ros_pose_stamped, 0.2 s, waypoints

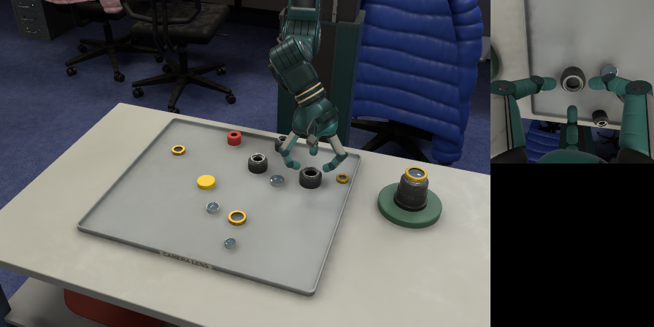R 451 120 58, 0 0 -100, -35 -94 0, 57, tips 0 -36 142, 32 18 143, -32 18 143. Base. Camera 1368 308 755, -75 -28 -60, -34 94 -1
pose: {position: {x: 0.4509, y: 0.1203, z: 0.0578}, orientation: {x: -0.984, y: 0.175, z: 0.002, w: 0.002}}
gripper: {position: 0.0567}
thumb: {thumb_x: 0.0000, thumb_y: -0.0363, thumb_z: 0.1422}
index: {index_x: 0.0319, index_y: 0.0184, index_z: 0.1425}
middle: {middle_x: -0.0318, middle_y: 0.0184, middle_z: 0.1426}
base: {forward: 0.0000, left: 0.0000, turn_left: 0.000}

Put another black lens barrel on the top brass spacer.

pose: {position: {x: 0.4514, y: 0.1204, z: 0.0512}, orientation: {x: -0.985, y: 0.175, z: 0.001, w: 0.000}}
gripper: {position: 0.0565}
thumb: {thumb_x: 0.0000, thumb_y: -0.0359, thumb_z: 0.1418}
index: {index_x: 0.0320, index_y: 0.0181, index_z: 0.1426}
middle: {middle_x: -0.0319, middle_y: 0.0181, middle_z: 0.1427}
